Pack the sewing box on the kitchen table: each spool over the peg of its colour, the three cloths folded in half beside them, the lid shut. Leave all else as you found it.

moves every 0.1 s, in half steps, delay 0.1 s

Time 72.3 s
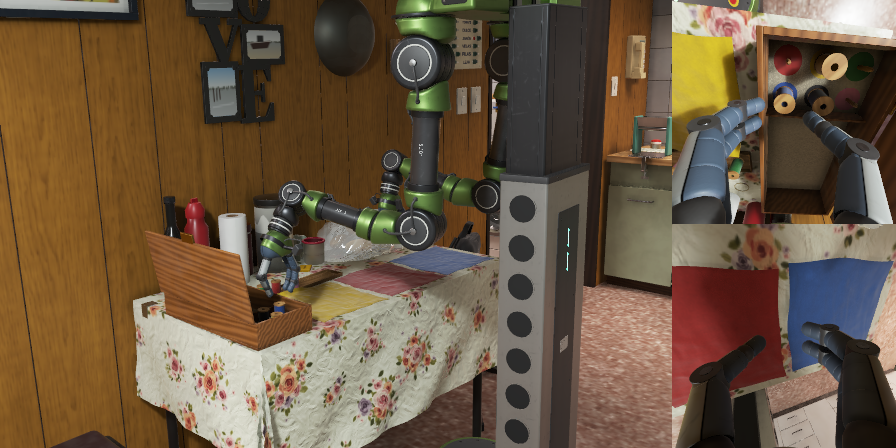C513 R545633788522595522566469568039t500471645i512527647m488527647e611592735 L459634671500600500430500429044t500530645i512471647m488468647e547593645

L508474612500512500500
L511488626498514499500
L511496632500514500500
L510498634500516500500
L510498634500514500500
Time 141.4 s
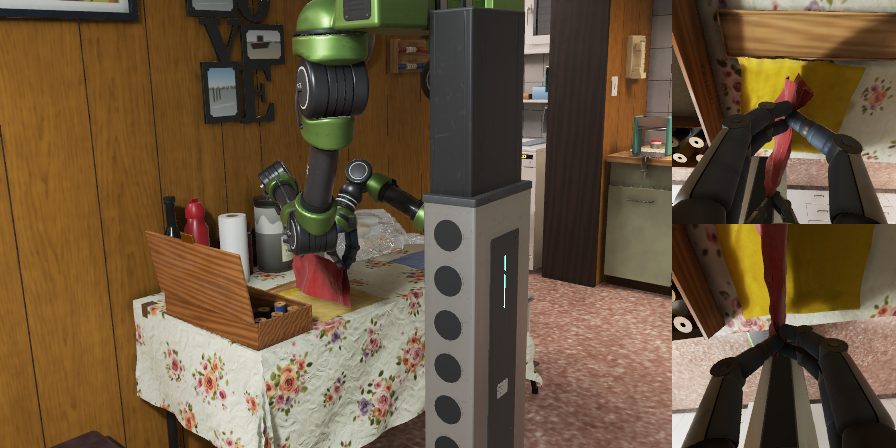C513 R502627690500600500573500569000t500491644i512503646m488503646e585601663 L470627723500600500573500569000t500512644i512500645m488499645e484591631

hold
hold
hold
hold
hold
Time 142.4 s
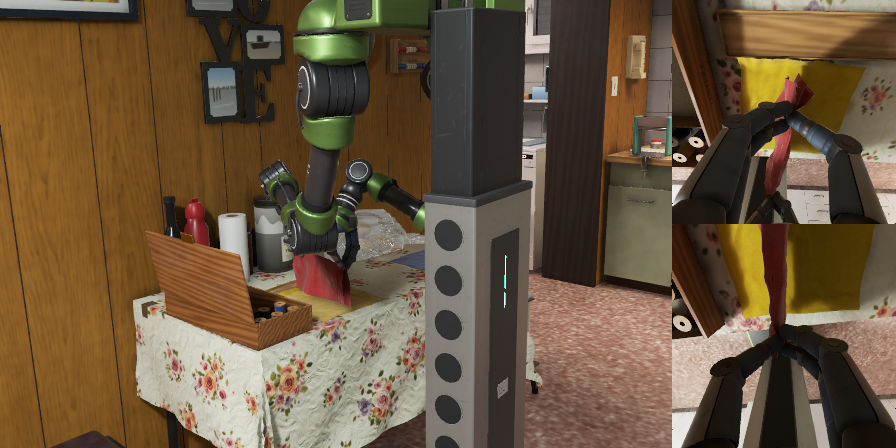C513 R501627690500600500572500569000t500491644i512503646m488503646e585601663 L470627723500600500573500569000t500512644i512500645m488499645e484591631

R492498499499500502500 L492498499
R482498502 L482496502499500502500
R468496505497500503500 L466496505497498503500
R455494507496498505500 L453494506496498505500
R441494510493498506500 L437494509493498508500
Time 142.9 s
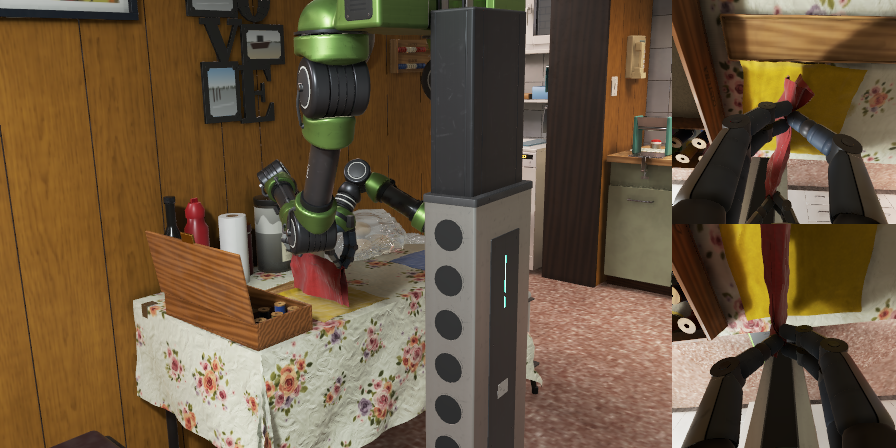C513 R498626690499600499572501569000t500491644i512503646m488503646e582602665 L467627723499600499572501569000t500512644i512500645m488499645e483589633

R429492512493498508500 L428492510493498508500
R422492514492498510500 L421492511492498510500
R420492515492498510500 L417490512492498510500
R418492514492498510500 L414490513492498510500
R418492514490498509500 L414490513492498510500
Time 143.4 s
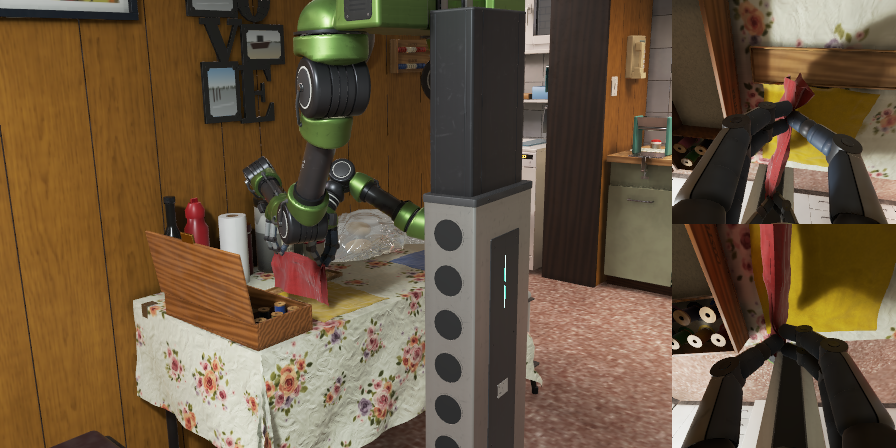C513 R486625693494600494571508570000t500491644i512503646m488503646e572603670 L454626725494600494571508570000t500512644i512500645m488499645e478585638

R418492514490498509500 L415490511492498510500
R418492514491498512500 L415492511492498510500
R417492510491498512500 L414492507492498510500
R418494504492498510500 L415494500492498510500
R421500488492498510500 L420498485492498510500
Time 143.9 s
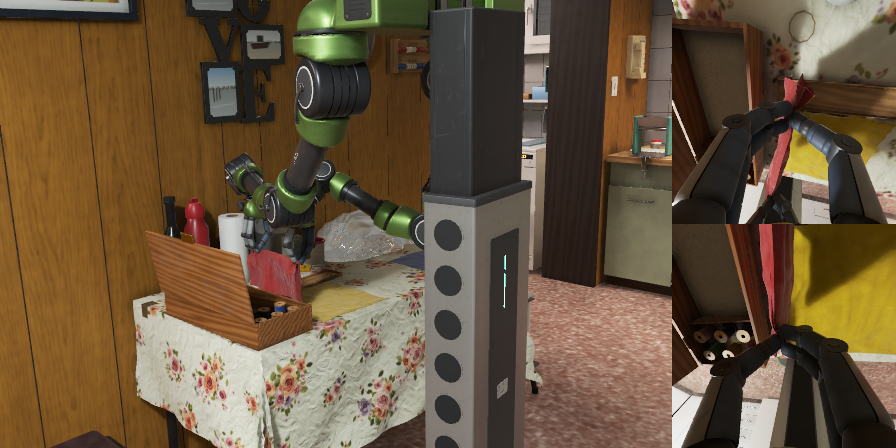C513 R469624696488599488569517570000t500491644i512503646m488503646e560602677 L437624727488599488570517570000t500512644i512500645m488499645e470577645

R426506470493498508500 L424504470493498508500
R431510457493500508500 L429510456493498508500
R434512448493500508500 L433512450493500506500
R437518447495500509500 L437518447493500506500
R441526446495500507500 L441526446493500506500
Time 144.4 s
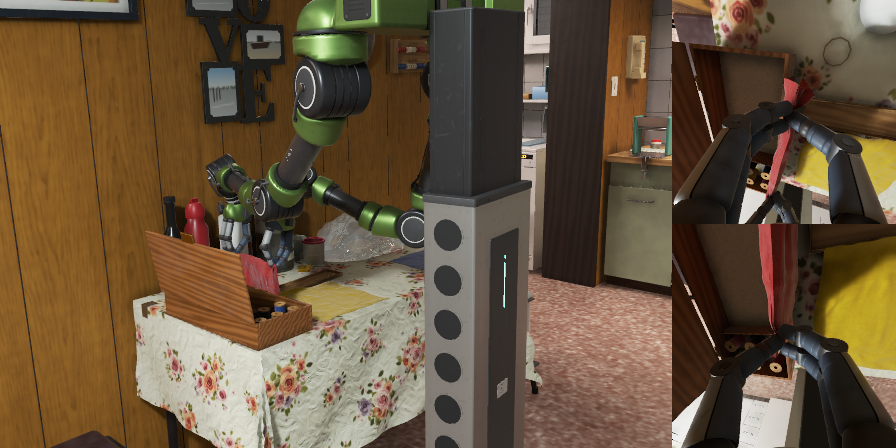C513 R454625690484597482568524570000t500491644i512503646m488503646e551601680 L421625722483597483568524570000t500512644i512500645m488499645e464574645

R446540450495500507500 L446538450493500506500
R453550455493500506500 L453550455493500506500
R463552461493500506500 L463552461495500507500
R471550468493500506500 L471550468495500507500
R479540475 L477540475
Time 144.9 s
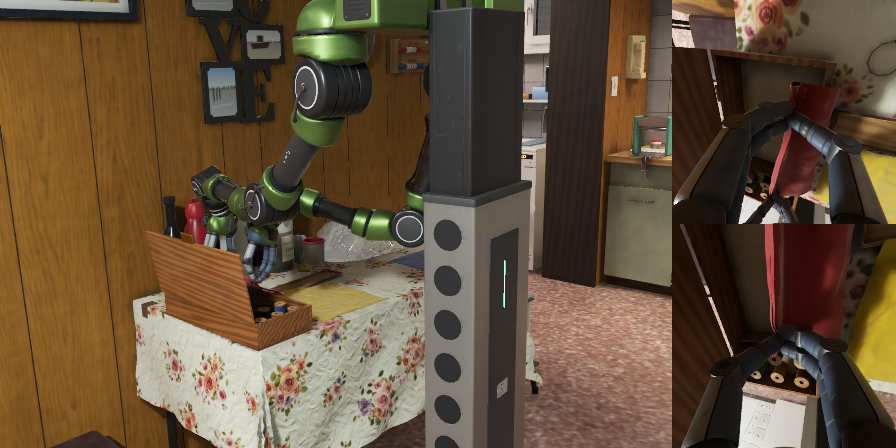C513 R442634680480595478566530569000t500491644i512503646m488503646e547600678 L410634712479595478567530568000t500512644i512500645m488499645e460575641

R485530482 L484530481497500503500
R492518486499500504500
L496508492499500502500
hold
hold
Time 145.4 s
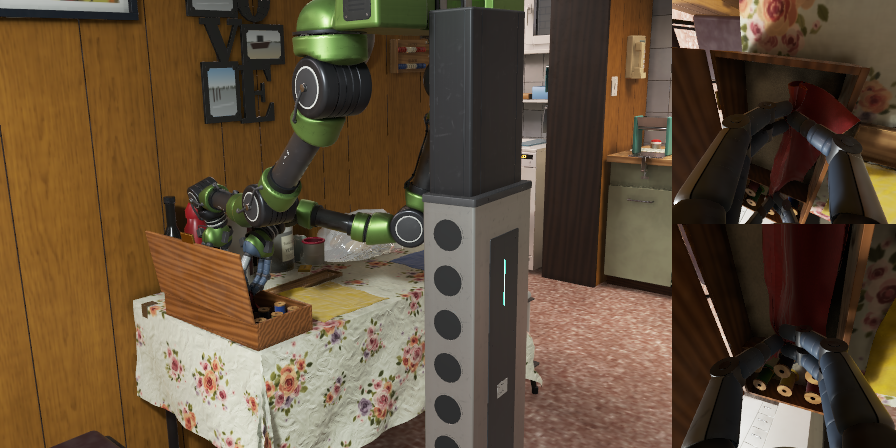C513 R440639677477595477566533568000t500491644i512503646m488503646e547600678 L407639709478595477566532568000t500512644i512500645m488499645e460576640

hold
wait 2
R501500498
R499502497 L499500497
R496506494 L498504495499500502500
R495508492 L495506492
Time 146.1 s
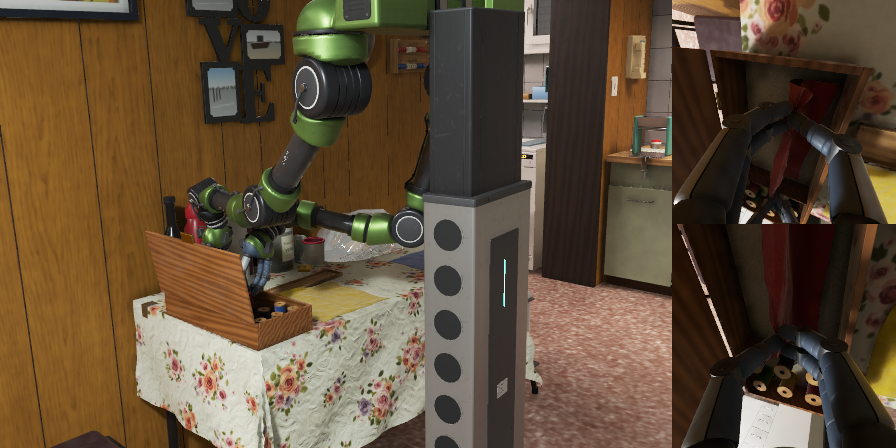C513 R439640677477594476566533568000t500491644i512503646m488503646e547600678 L407640709477595477566533568000t500512644i512500645m488499645e460576640

R495508492499500502500 L493508491
R493508491 L493508491499500502500
R493508491497502501500 L493510491
R493510489497500501500 L493510491497500501500
R495510490 L493510489
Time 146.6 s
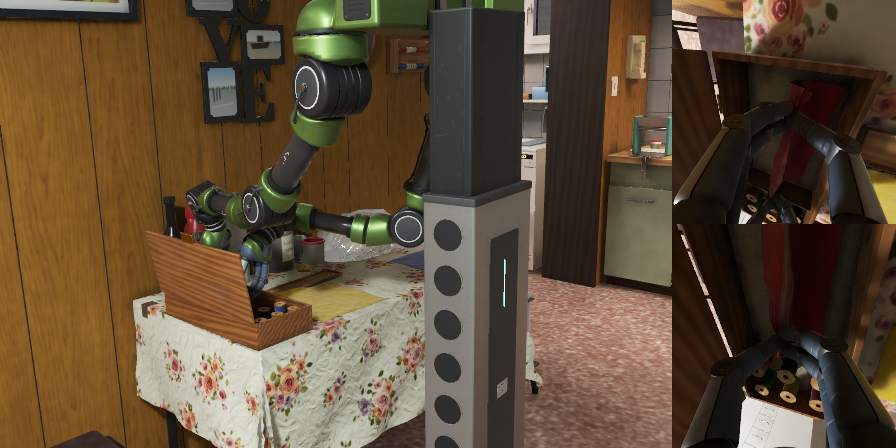C513 R438642675477594476566534567000t500491644i512503646m488503646e546599678 L405642707476594476566534567000t500512644i512500645m488499645e459576640

R493510491499500502500 L493508491
R493510491499500502500 L493508491499500502500
R493508491 L495508492499500504500
R495508490499500502500 L495508490
R495508490497500501500 L495508490
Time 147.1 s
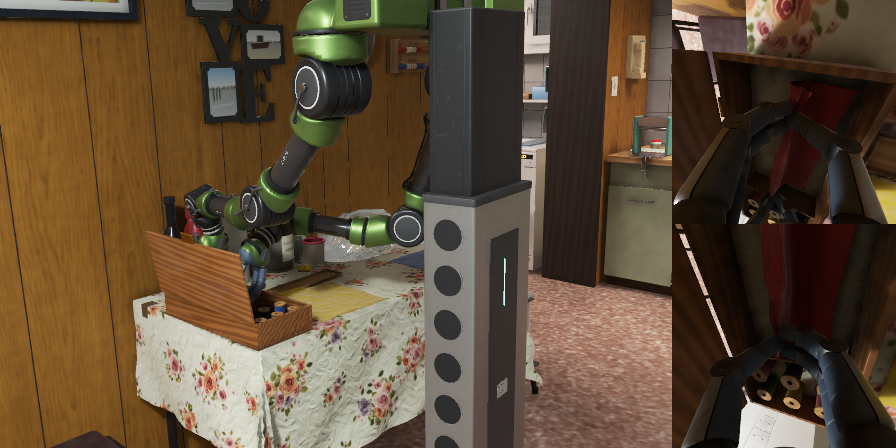C513 R436644674476594475565535567000t500491644i512503646m488503646e545599678 L404644705475594475565535567000t500512644i512500645m488499645e459576639

R495510492 L493508489
R493510491497500501500 L493510491497500501500
R493510491499500504500 L493510491
R493510491 L493508491
R495510492 L495508492499500502500
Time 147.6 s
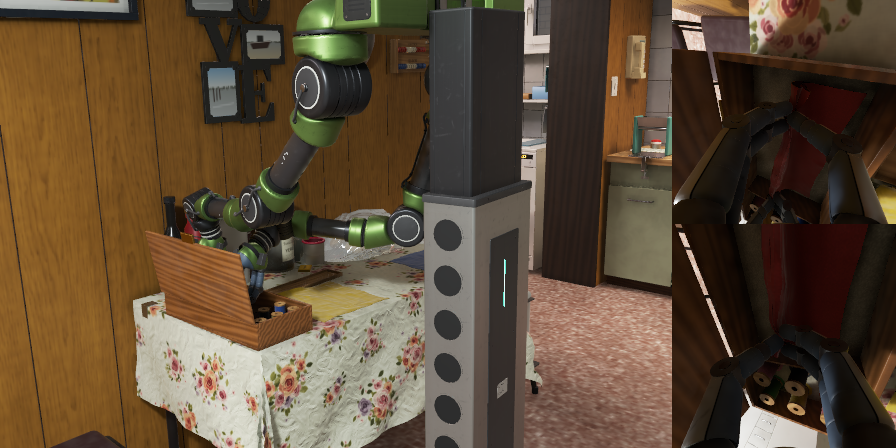C513 R435646672475593474565536567000t500491644i512503646m488503646e544599678 L402646704475593474565537567000t500512644i512500645m488499645e458576639

R495510490 L495508492
R495510490499500502500 L495510492499500502500
R495510490 L493510491
R495510492497500501500 L493508491499500502500
R493510491 L493508491
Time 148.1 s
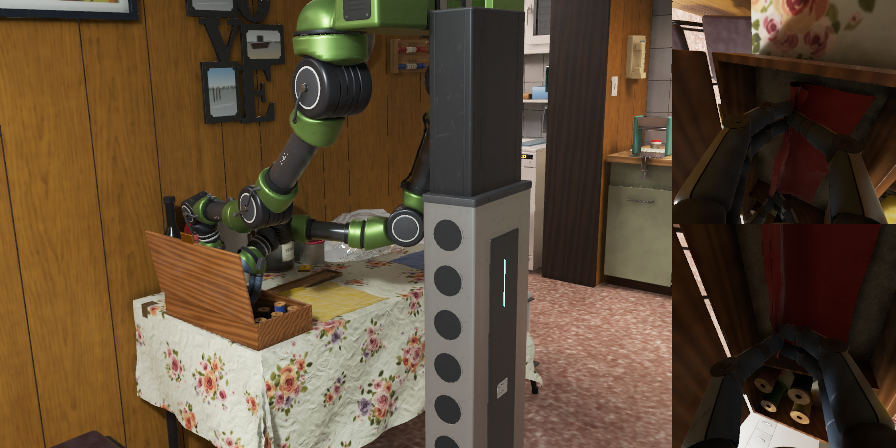C513 R433648670474593473565538567000t500491644i512503646m488503646e544599677 L401648702474593473565538566000t500512644i512500645m488499645e458576639

R495510492 L495508492499500502500
R495510492 L495510492
R495510492499500502500 L495510492499498502500
R495510492 L495510492
R495510492 L495510492497500501500
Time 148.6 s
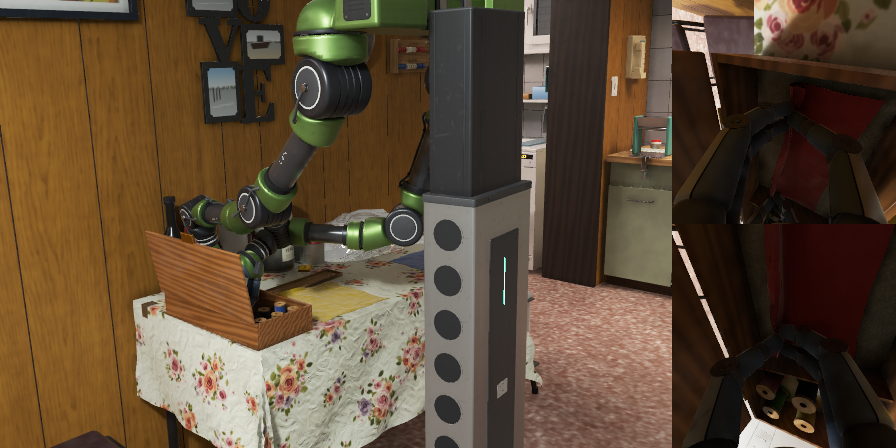C513 R432650669473592472564538566000t500491644i512503646m488503646e542598677 L399650701473592473564538567000t500512644i512500645m488499645e457575638

R495510492499500502500 L495510492
R495510492 L495510492499500502500
R495510492497500501500 L495510492499500502500
R495510492 L495510490
R495510492 L495508490499500502500
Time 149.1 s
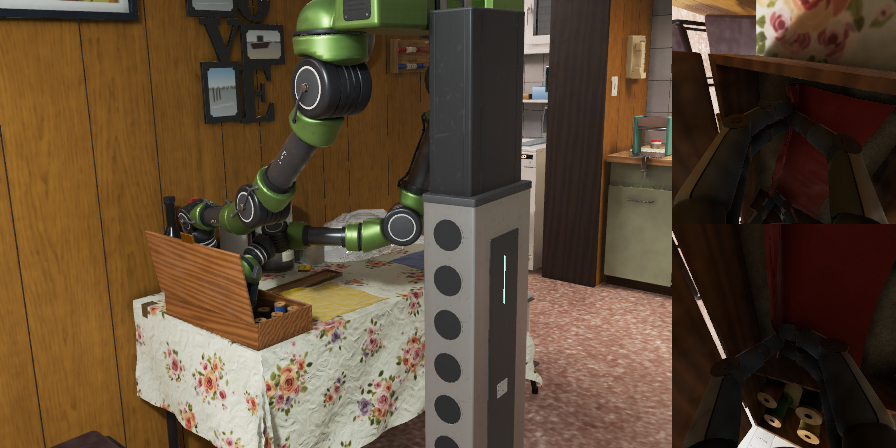C513 R430653668473592471564540566000t500491644i512503646m488503646e541598677 L398653699472592472564540566000t500512644i512500645m488499645e456575638

R495510492499500502500 L495508492499500502500
R495512492 L495510492
R495510492 L495508492
hold
hold
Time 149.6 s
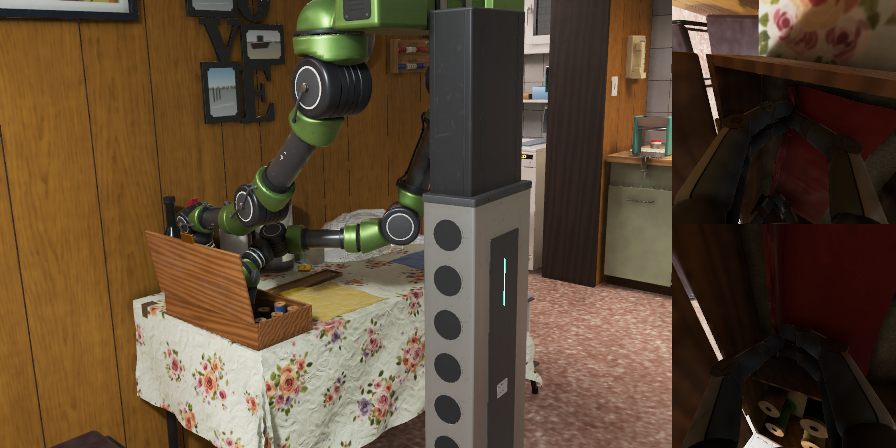C513 R429655666472592471564540566000t500491644i512503646m488503646e540598677 L396655698472591471564540566000t500512644i512500645m488499645e455575638

Rt500520489 L501500498
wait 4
Rt500519490i500483492m500486493 Lt500483492i500513493m500513493
Rt500511494i500493495m500495496 Lt500490496i500504497m500504497
Rt500498499i500507499m500507500 Lt500501500i500490500m500491500
Rt500490501i500514500m500515501 Lt500507502i500482502m500483502
Rt500488502i500515501m500515502 Lt500509502i500482502m500483502
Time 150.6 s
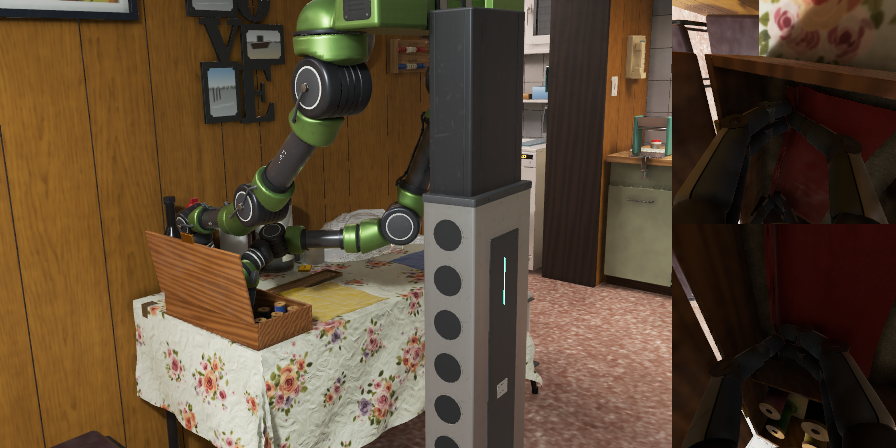C513 R429655666472592471564540566000t500491643i512506645m488506645e540598677 L396655698472591471564540566000t500511643i512496645m488496645e455574638

Rt500490502i500512501m500511501
Rt500496501i500505501 Lt500503500i500495500m500495500
Ri500502500 Lt500502501m500499500
Rt500501500
Rm500503501 Lt500502501
hold
Ri500502501
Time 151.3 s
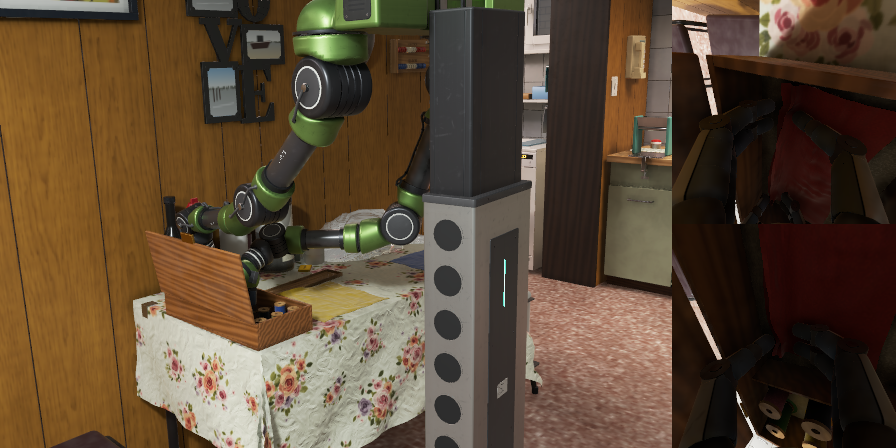C513 R429655666472592471564540566020t500481646i512518647m488518646e540598677 L396655698472592471564540566019t500518645i512482646m488482647e455574638

Lt500503501
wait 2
R504488501 L504488500
R507474505m500503501 L507474503
R510452508i500501500m500503501 L512454509498500499500t500503501
R517434513i500499500m500499500 L517436513t500500499
R528418523501500496500 L527418525501500496500t500499499
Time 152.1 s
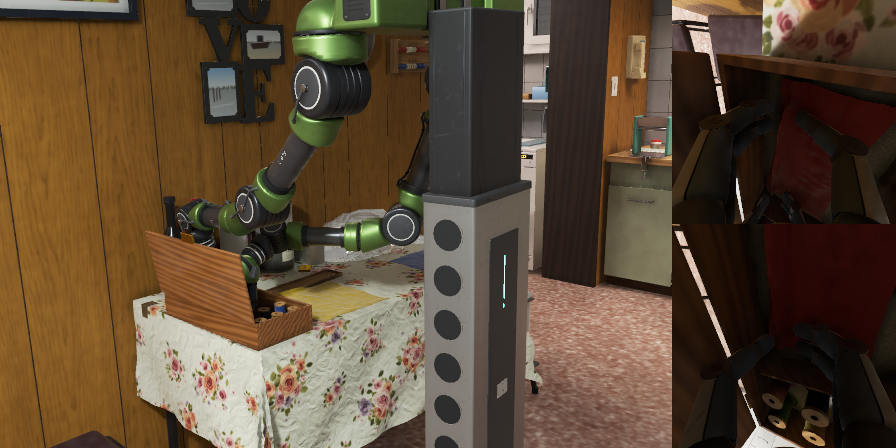C513 R430649667472592471564540566022t500481646i512519647m488520647e541598677 L397649699472591471564540566022t500521646i512482646m488482647e457576638

R542412535505500493500 L542410537507500494500t500498499
R560420546510500489500 L562418546510500491500
R579436551513500488500 L579436551513500488500
R594460550514500486500 L594458550514500486500
R605476550514500484500 L606476548514500486500
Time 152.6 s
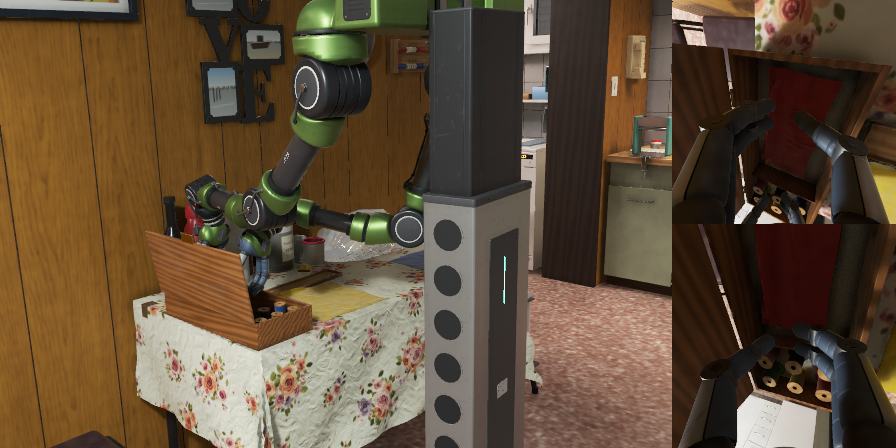C513 R441635676477595477566532568020t500481646i512518647m488519647e548600677 L409635708478595477566532568021t500519645i512482646m488482647e461578639

R610488547514500484500 L611488546514500484500
R613494546514500484500 L614494544514500484500
R614500542514500484500 L614498544514500486500
R615504541514502486500 L614502542514500486500
R615508536513502488500 L616508539513502488500
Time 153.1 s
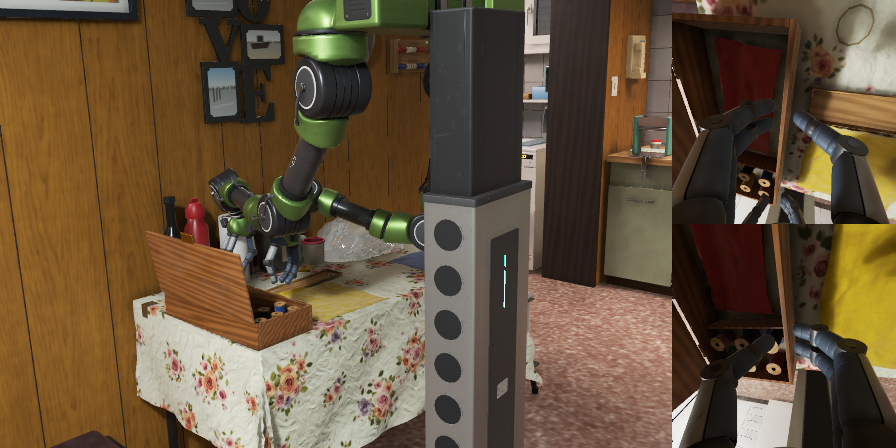C513 R463634685487598486569519570020t500481646i512518647m488519647e561602675 L431634717487598486568519570021t500519645i512482646m488482647e470582638

R615512534513502488500 L618512538511502487500
R614516532510502489500 L620516534510504489500
R614516532510502489500 L619516536510502489500
R614518532510502489500 L618518533510504489500
R613518529510502489500 L615516534510502489500
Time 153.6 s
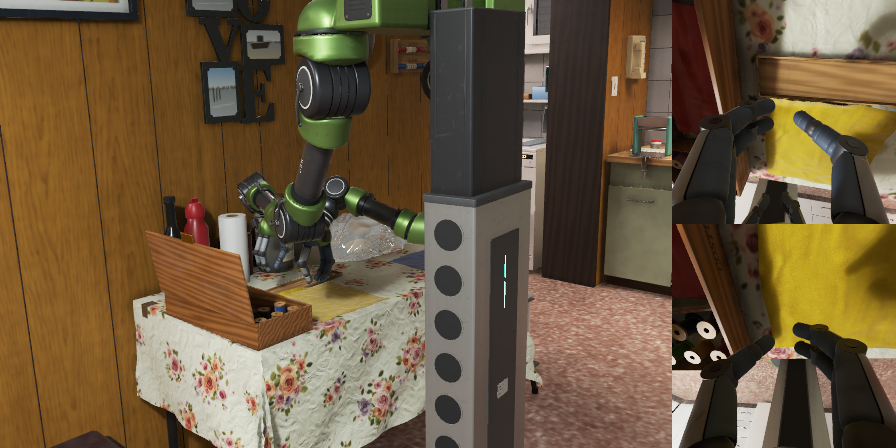C513 R484637692493599493571510570020t500481646i512518647m488519647e573603670 L452637724493600493571510570021t500519645i512482646m488482647e477585637

R605518528510502489500 L608518531510502491500
R593520524508502490500 L597522527510502491500
R572530518507502492500 L573530521
R549538512 L551538512
R528542506 L528540506
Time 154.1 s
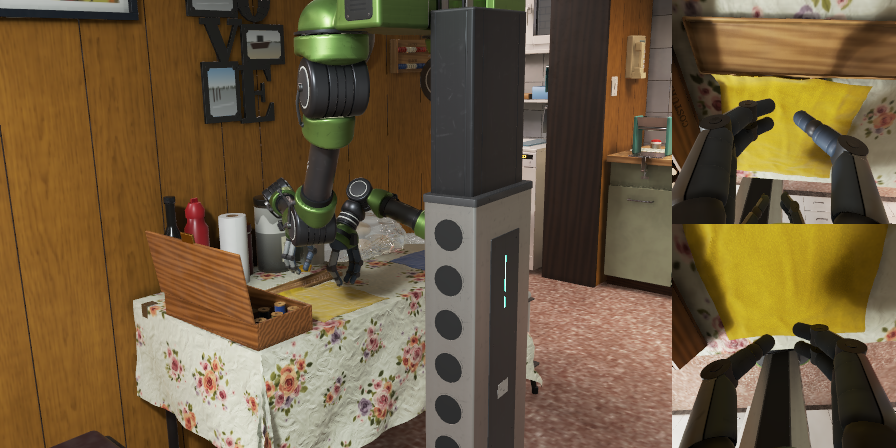C513 R502641698498600499572502569020t500481646i512518647m488519647e584601661 L471641731499600498572502569021t500519645i512482646m488482647e484587637

R512536502 L513536500
R505524498
L503512497
hold
L501500498501500498500
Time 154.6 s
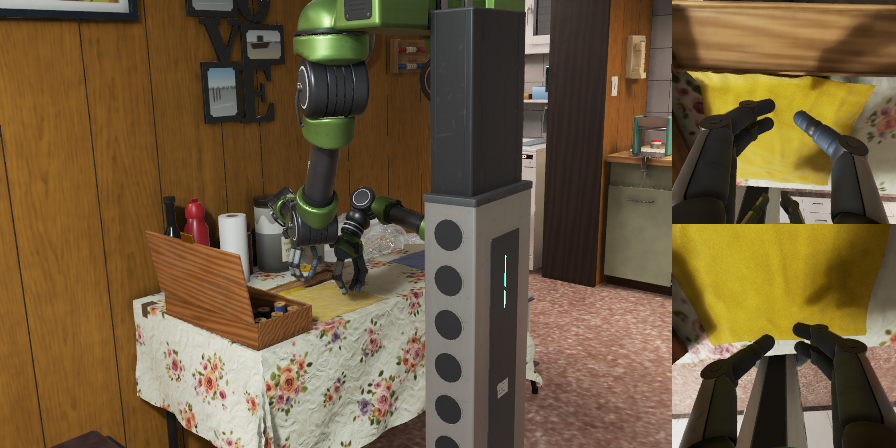C513 R505647698500600499572501569020t500481646i512518647m488519647e586601659 L473647731499600499572501569021t500519645i512482646m488482647e485587637

hold
hold
hold
hold
R501502498t500492500i500508500m500507500 L501502498t500509500i500491500m500491500
R501508498t500488500i500512500m500511500 L501508496t500512500i500488500m500488500
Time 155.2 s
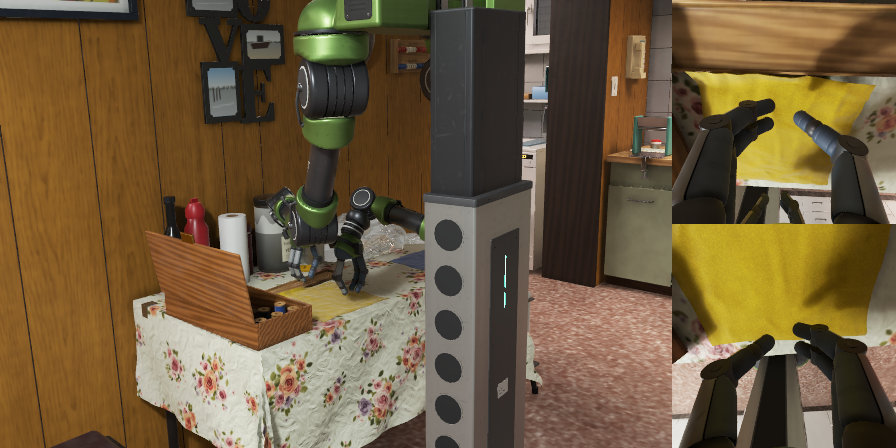C513 R505647698500600500572501569021t500481646i512518647m488519647e587601659 L473647732500600499572501569021t500519645i512482646m488482647e485587637

R500516500 L500516496
R500522500 L500522496m500494500
R500526500 L499526497502502501500
R499528497501500498500 L499526497
R499528497 L499526497
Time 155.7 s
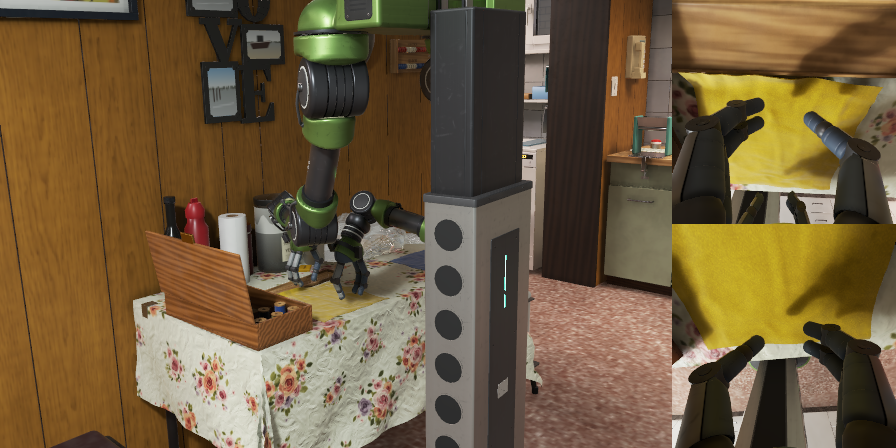C513 R505650699500600499572501569043t500469646i512530647m488529647e586601659 L473650731500600499572501569044t500531645i512470646m488470647e485587637

R499526497 L497526497
R501524498 L498524495
R501522498 L500522496
R501518498 L499516497
R501512498 L499512497
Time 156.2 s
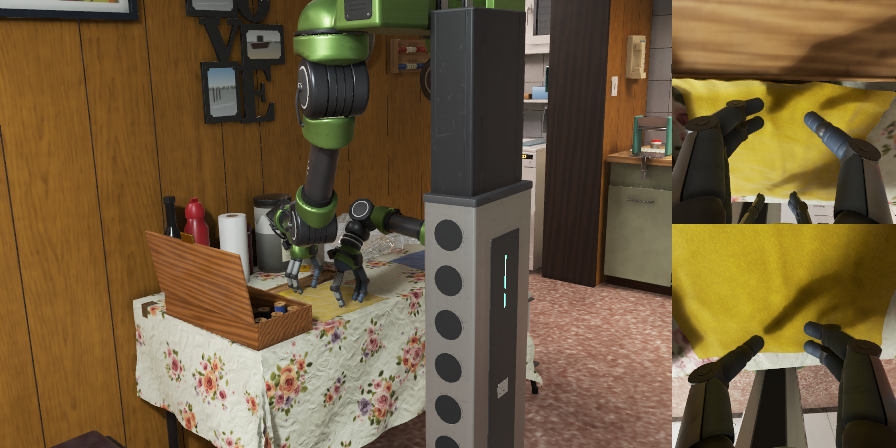C513 R505656699500600500572500569044t500469646i512530647m488529647e586601659 L473656731500600500573500569044t500531645i512470646m488470647e484587637

hold
hold
L501500498
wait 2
R501500498 L501500498
R501502498 L501502498
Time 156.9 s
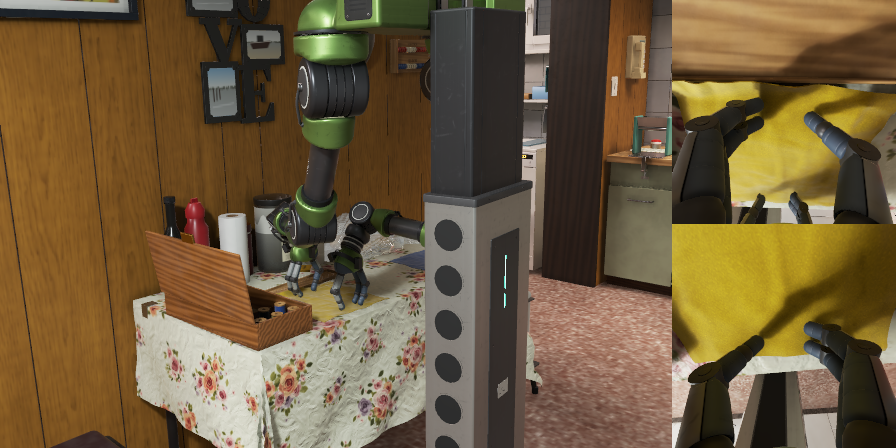C513 R505657699500600500572500569044t500469646i512530647m488529647e586601659 L473657731500600500573500569044t500531645i512470646m488470647e484587637

R501504498 L501504498
R501506498 L501506498
R501506498 L501506498
R501506498 L501508498
R501508498 L501506498
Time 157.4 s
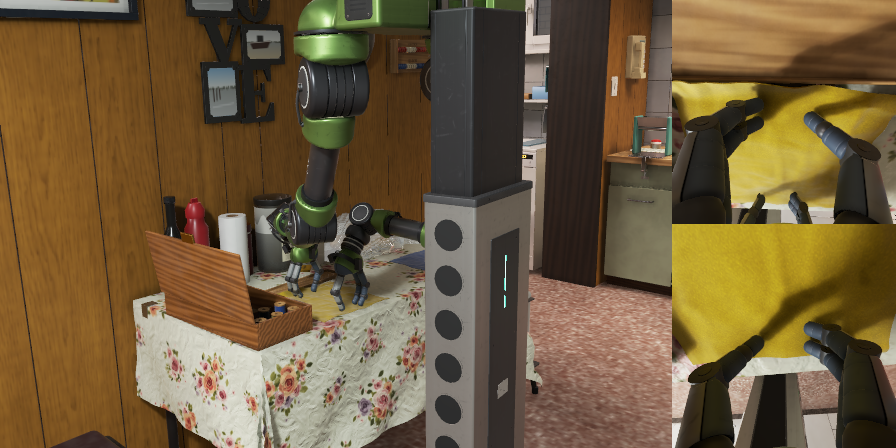C513 R505658699500600500572500569044t500469646i512530647m488529647e586601659 L473658731500600500573500569044t500531645i512470646m488470647e484587637

R501506498m500501500
hold
R501504498 L499504497
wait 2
Rt500504500i500496500m500496500 Lt500497500i500504500m500504500
Rt500505500i500495500m500495500 Lt500496500m500505500
Li500505500
R501504498t500505500i500495500m500495500 Lt500496500i500505500m500505500
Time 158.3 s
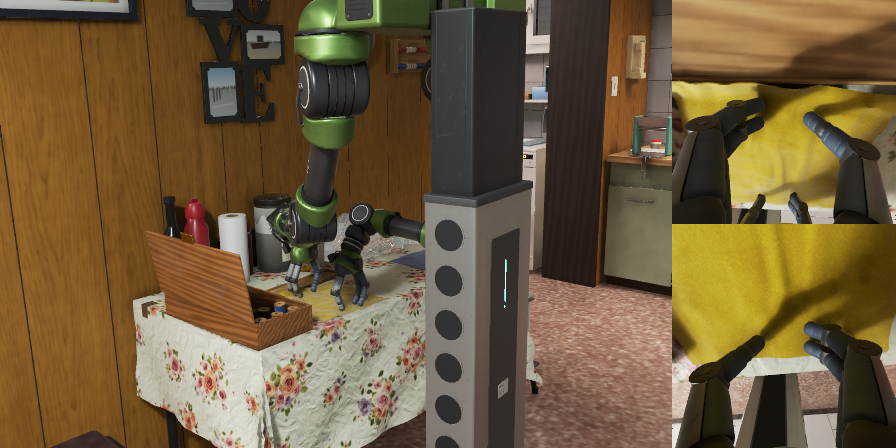C513 R505658699500600500572500569041t500471646i512529647m488529647e586601659 L473658731500600500573500569041t500530645i512472646m488471646e484587638

Rt500505500i500495500m500495500 Lt500496500m500505500
Rt500505500i500495500m500495500 L501506496t500496500i500505500m500505500
Rt500505500i500495500m500495500 Lt500496500i500505500m500505500
Rt500505500i500495500m500495500 Lt500496500m500505500
Rt500505500i500494500m500495500 L501504496t500496500i500505500m500505500
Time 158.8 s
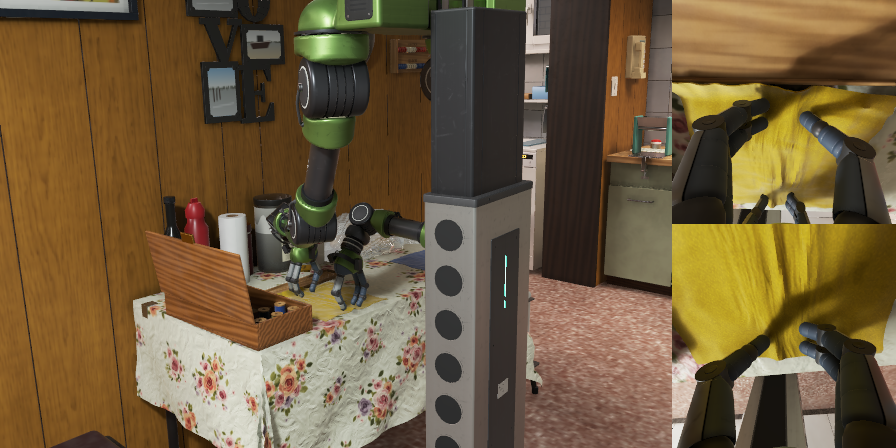C513 R505658699500600500572500569030t500477646i512524647m488523647e586601659 L473658731500600500573500569032t500525645i512477646m488476647e484587638

Rt500506500m500495500 Lt500495500i500505500m500505500
Rt500506500i500494500m500495500 L501506496i500505500m500505500
Rt500506500i500494500m500495500 Lt500495500i500505500m500505500
Rt500506500i500494500m500494500 Lt500495500i500505500m500505500
Rt500506500i500494500m500494500 L501506496500500500500t500495500i500505500m500505500
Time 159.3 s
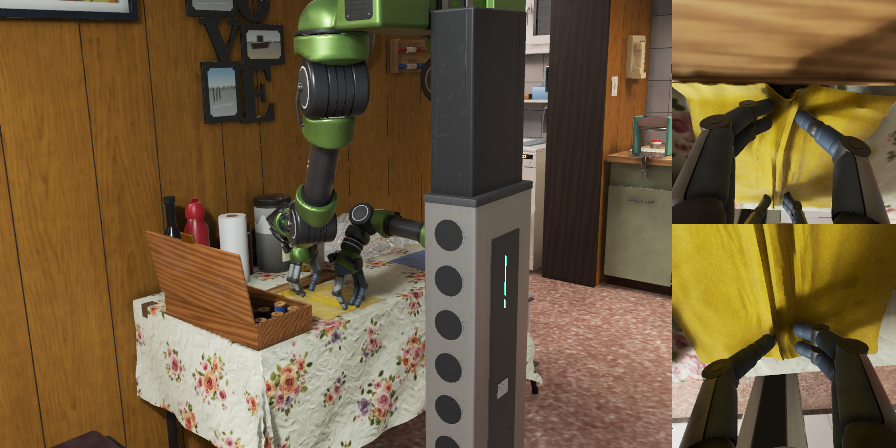C513 R505658699500600500572500569018t500483646i512518647m488518647e586601659 L473658731500600500573500569022t500521645i512483647m488481647e484587638

Rt500506500i500494500m500494500 Lt500495500i500505500m500505500
R503504499t500506500i500494500m500494500 Lt500495500i500505500m500505500
Rt500501499i500494499m500494499 Lt500495500i500506500m500505500
Ri500493499m500494499 Lt500495500i500506500m500506500
Ri500494499m500494499 L501504496t500494500i500506500m500506500
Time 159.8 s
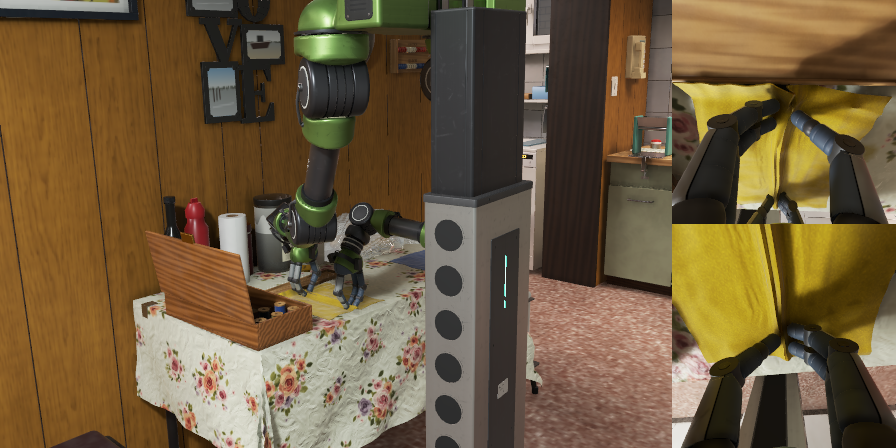C513 R504658699500600500572500569005t500488646i512510647m488510647e586601659 L473658731500600500572500569011t500515646i512488647m488486647e484587637

Ri500495500m500495500 Lt500494500i500506500m500506500
R501504498i500495500m500496500 Lt500494500i500507500m500506500
Ri500495500m500496500 L500506496t500494499i500507499m500506499
Ri500495500m500495500 Lt500494499i500502499m500506499
Ri500495500m500495500 L501506496t500493499m500507499
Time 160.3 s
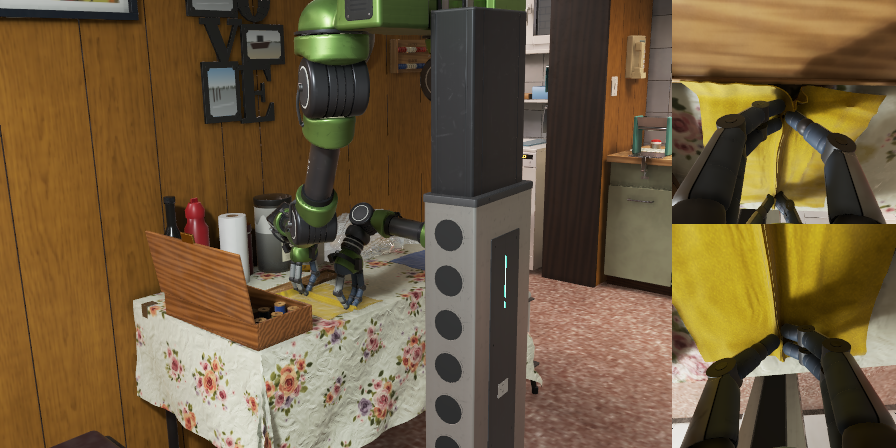C513 R505658699500600500572500569001t500487645i512505647m488505647e586601659 L473658731500600500572500569000t500510646i512493648m488492647e484587637

Rt500508497i500494497m500494497 Lt500498499
Rt500517492i500488493m500488493 Lt500494498i500506498m500505498
Rt500524488i500483490m500484490 L500506494t500486493i500514495m500512494
Rm500484491 Lt500478488i500519491m500518491
Rm500485492 L500504496t500476486i500520490m500519490
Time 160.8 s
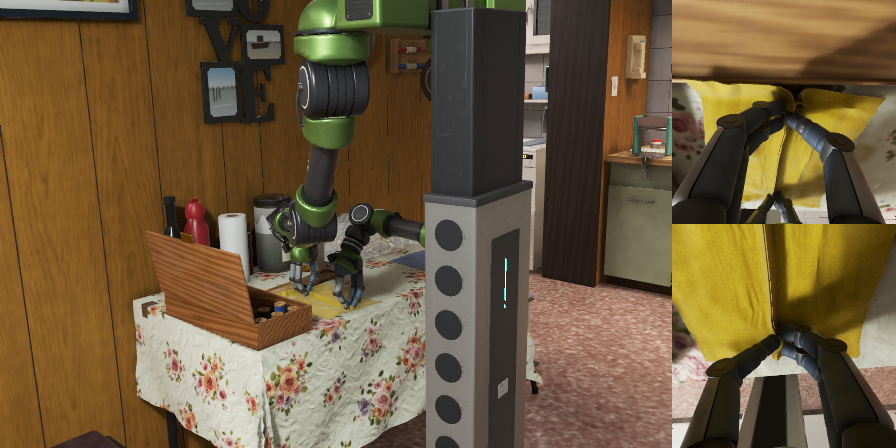C513 R504658699500600500572500569000t500489644i512502646m488502645e586601659 L473658731500600500572500569000t500509646i512495647m488494647e484587637

Rt500520490
R503504497 L501504496
hold
L501506496
hold
hold
hold
R501506496
hold
L501504496
R503504497
hold
L500506496
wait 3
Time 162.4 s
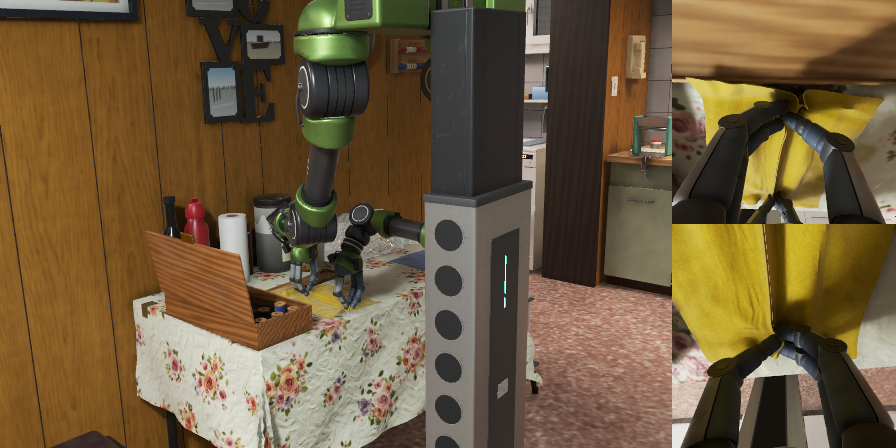C513 R504658699500600500572500569000t500489644i512502646m488502645e586601659 L473658731500600500572500569000t500508645i512495647m488494647e484587637

L501504496
R501506496
L501506496
hold
R503504497
hold
hold
L501504496
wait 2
R501500496 L500500496
R501496496 L500496496
R501488496 L500488496
R503478497 L501478498
R501468498 L501468498
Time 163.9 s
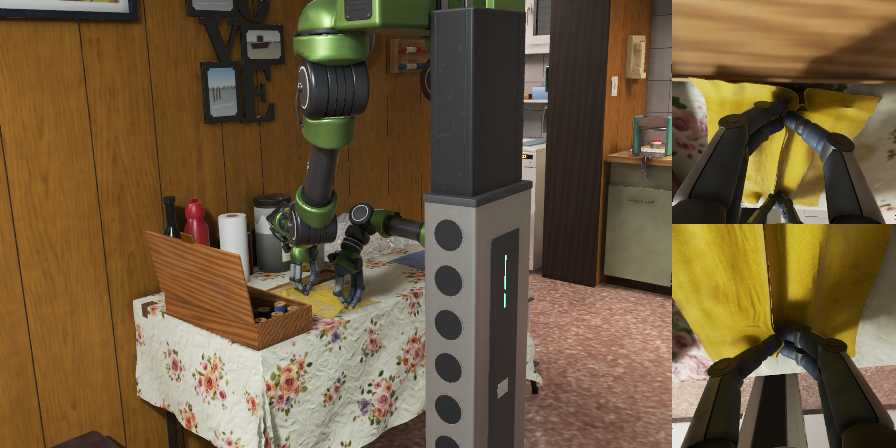C513 R505658699500600500572500569000t500489644i512502646m488502645e586601659 L473657731500600500573500569000t500507645i512495647m488494647e484587637

R501462498 L501462498
R501456498 L501456498
R501450498 L501450498
R501446498 L501446498
R501444498 L501444498
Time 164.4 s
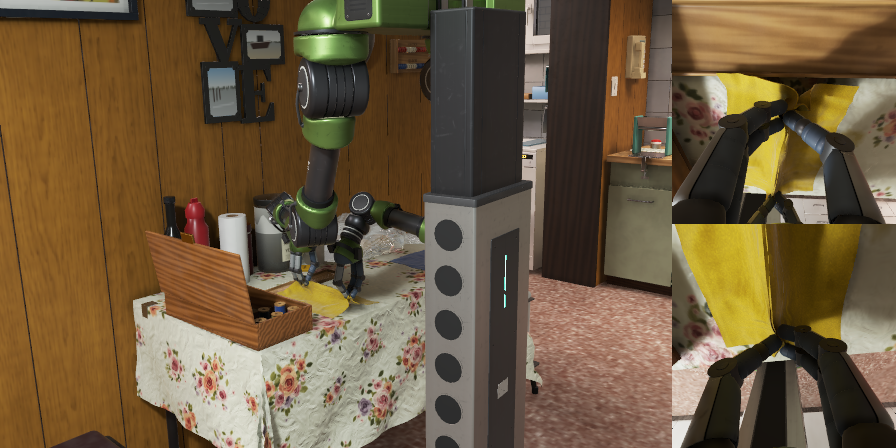C513 R505650699500600500572500569000t500489644i512502646m488502645e586601659 L473649731500600500573500569000t500507645i512495647m488494647e485588636

R501442496 L501444498
R501442498 L501444498
R501444498 L501444498
R501444498 L499442497
R499444497 L499442497
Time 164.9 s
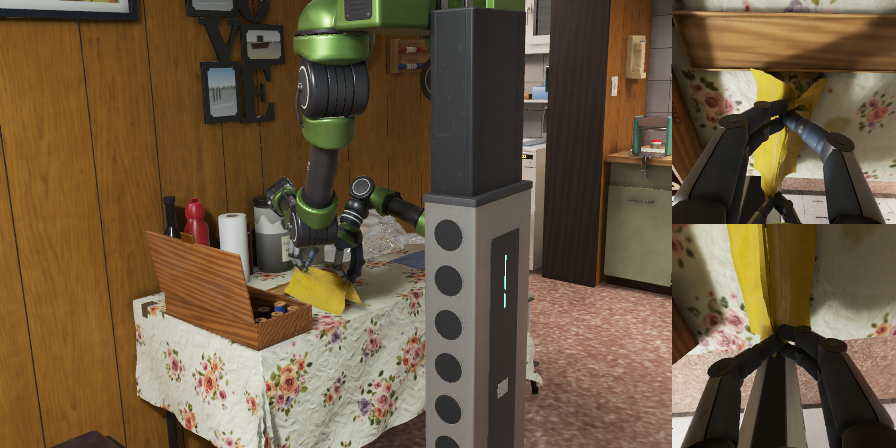C513 R505639699500600500572500569000t500489644i512502646m488502645e585601660 L473639731500600500573500569000t500507645i512495647m488494647e485588636

R499444497 L499444497
R501450496 L501450498
R501456496 L501456498
R501464498 L501464498
R501472498 L501472498
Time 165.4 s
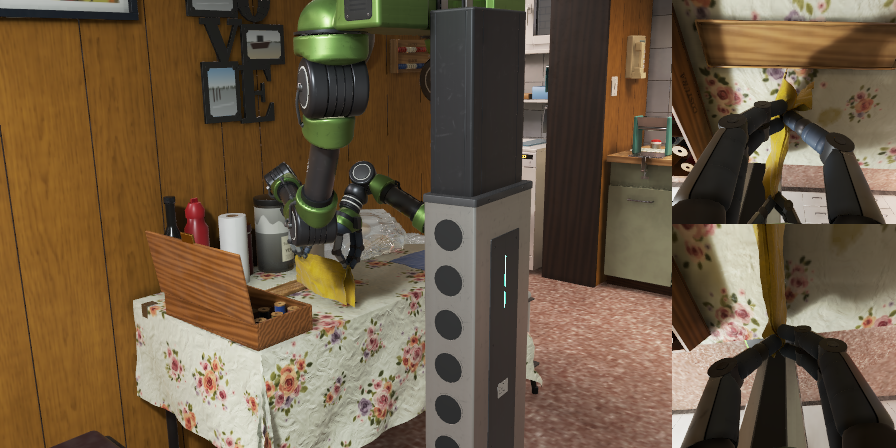C513 R505628699500600500572500569000t500489644i512502646m488502645e582602662 L473628731500600500573500569000t500507645i512495647m488494647e484587637

L501482498
hold
hold
hold
hold
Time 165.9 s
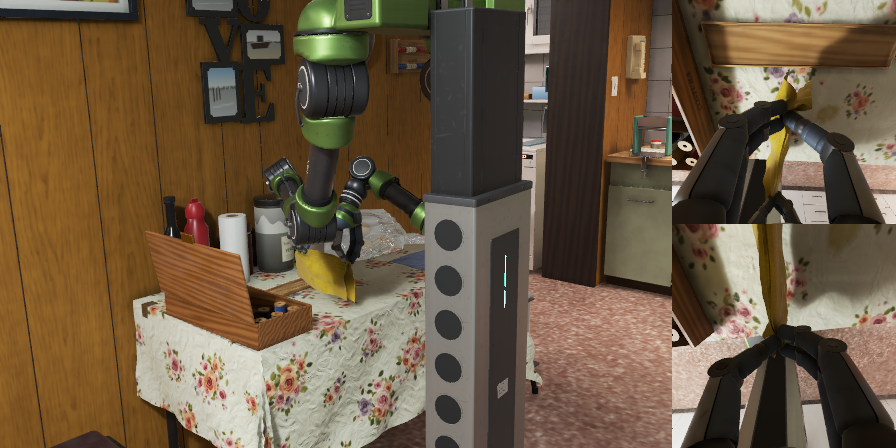C513 R505626699500600500572500569000t500489644i512502646m488502645e582602663 L473626731500600500573500569000t500507645i512495647m488494647e484587637

hold
hold
hold
hold
hold
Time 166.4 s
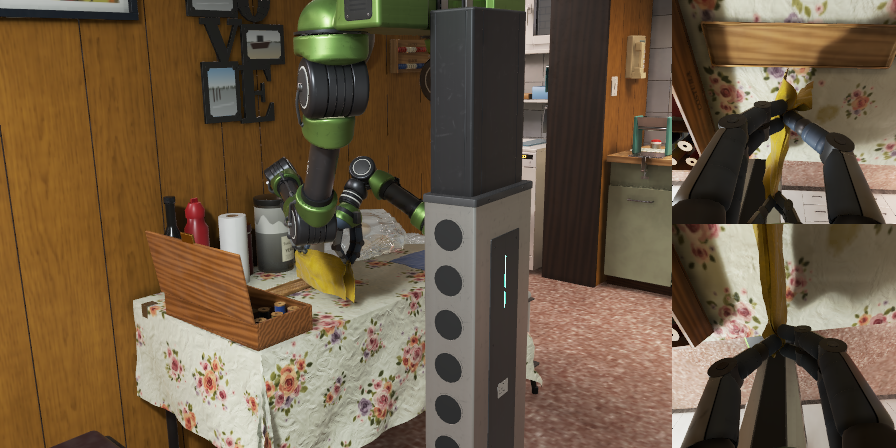C513 R505626699500600500572500569000t500489644i512502646m488502645e582602663 L473626731500600500573500569000t500507645i512495647m488494647e484587637

hold
hold
hold
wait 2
R493498497 L493498497500498500500
R482496497499500502500 L482498497497498501500
